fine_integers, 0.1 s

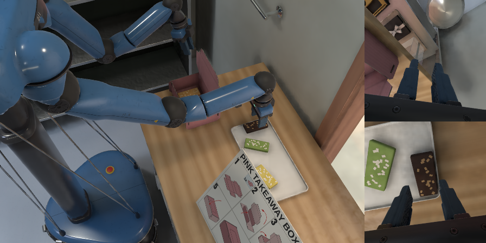R 700 -218 67, 9 3 -100, 4 100 4, 45. L 575 181 112, 20 -20 -96, 72 69 0, 25. Base. Camera 187 -842 1178, 18 53 -83, 93 -36 -3
69966,-21836,6651,611,30529,524,4514,57546,18100,11151,11249,26444,-1631,2463,0,0,0

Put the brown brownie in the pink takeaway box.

69774,-21548,5708,877,30523,512,5514,57585,18105,11125,11250,26447,-1635,2463,18,4,0
